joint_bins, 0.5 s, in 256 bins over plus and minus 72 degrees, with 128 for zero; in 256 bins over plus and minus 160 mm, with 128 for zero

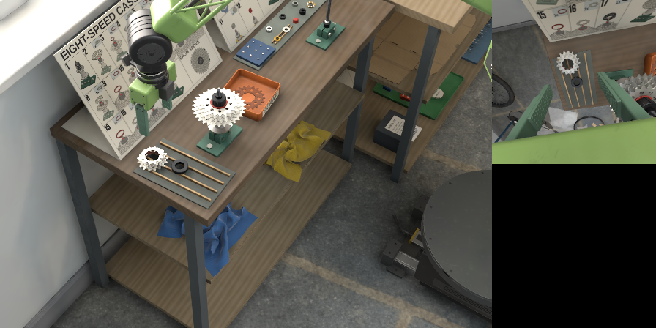R joints -2 52 82 -2 45 38, 1001 31 151, 3 -2 -100, -57 -82 0, 82. Torso joints 661. Base. Camera 931 1212 1427, -7 -63 -78, -99 10 1

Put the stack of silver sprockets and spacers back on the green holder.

127 139 125 127 120 132 194 128 128 128 128
